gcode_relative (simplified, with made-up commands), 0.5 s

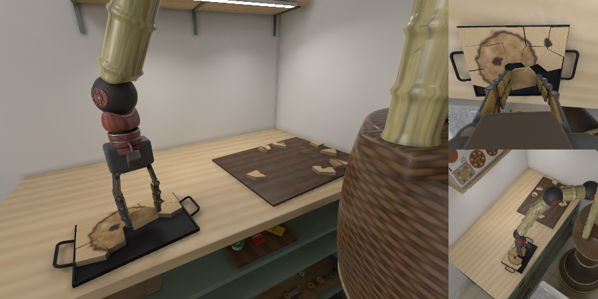R 210 597 66, 0 -1 -100, 53 -85 1, 60. Base. Camera -232 392 385, 93 -1 -36, -3 -100 -5

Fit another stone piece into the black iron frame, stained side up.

G91 G1 X-8.4 Y11.2 Z-13.8 A0.0 B-0.3 C-2.9 S54.1
